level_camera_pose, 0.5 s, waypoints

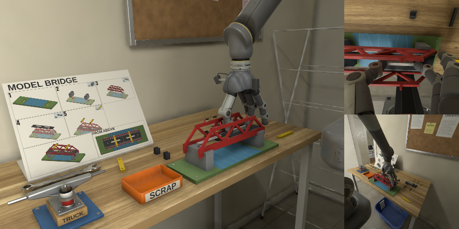R 205 274 845, 0 100 0, 80 -1 61, 65, tips 0 -48 176, 30 95 177, 0 40 177, -30 95 176. Camera 370, -1 27 96, 100 4 0
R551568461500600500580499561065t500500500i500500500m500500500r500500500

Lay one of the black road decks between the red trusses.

R552569462501600501580499561051t500510499m500492499
